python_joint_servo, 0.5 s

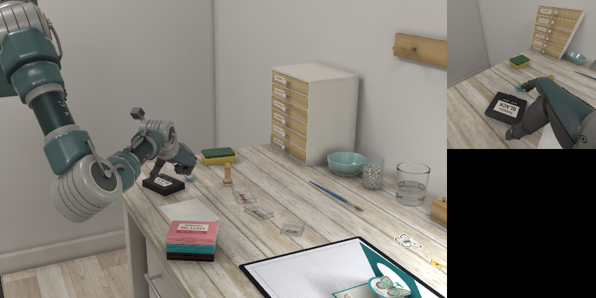R joints 11 43 -45 119 36 -45 43, 401 -6 55, -13 48 -87, 94 33 4, 96, tips 16 -10 123, 24 104 125, 6 104 125, -10 41 66, -21 39 60. Torso joints 724. Camera -19 -1317 605, 38 86 -33, 91 -41 -1
arm.servo_j([0.190, 0.753, -0.789, 2.080, 0.635, -0.781, 0.744])
arm.gripper.move(0.096)
arm.move_thumb(0.016, -0.010, 0.123)
arm.move_index(0.024, 0.104, 0.125)
arm.move_middle(0.006, 0.104, 0.125)
arm.move_ring(-0.010, 0.041, 0.066)
arm.move_little(-0.021, 0.039, 0.060)
torso.move(0.724)

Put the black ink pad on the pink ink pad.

arm.servo_j([0.209, 0.748, -0.833, 2.033, 0.643, -0.742, 0.717])
arm.move_thumb(0.015, -0.010, 0.123)
arm.move_index(0.024, 0.104, 0.124)
arm.move_middle(0.006, 0.103, 0.125)
